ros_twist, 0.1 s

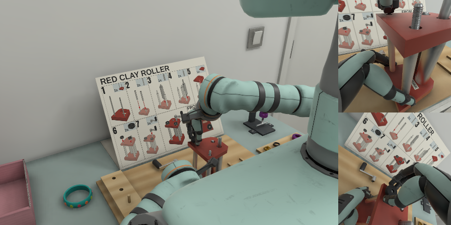R 462 -170 161, -1 1 -100, 97 -26 -1, 23, tips 12 21 104, 18 56 106, 3 57 105. L 435 -175 36, -2 -68 -74, -100 -1 3, 77, tips 14 7 104, 19 -81 107, 5 -84 106. Base. Camera -91 240 614, 76 -45 -48, -51 -86 0

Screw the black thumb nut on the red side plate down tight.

right_twist: {linear: {x: -0.003, y: -0.013, z: -0.002}, angular: {x: -0.02, y: 0.03, z: 2.16}}
right_gripper: {position: 0.031}
right_thumb: {thumb_x: 0.001, thumb_y: -0.023, thumb_z: -0.002}
right_index: {index_x: -0.002, index_y: 0.051, index_z: 0.007}
right_middle: {middle_x: 0.000, middle_y: 0.034, middle_z: -0.002}
left_twist: {linear: {x: -0.001, y: -0.005, z: 0.000}, angular: {x: 0.00, y: 0.00, z: 0.00}}
left_gripper: {position: 0.062}
left_thumb: {thumb_x: 0.000, thumb_y: 0.000, thumb_z: 0.000}
left_index: {index_x: 0.000, index_y: 0.000, index_z: 0.000}
left_middle: {middle_x: 0.000, middle_y: 0.000, middle_z: 0.000}
cmd_vel: {linear: {x: 0.000, y: 0.000}, angular: {z: 0.00}}
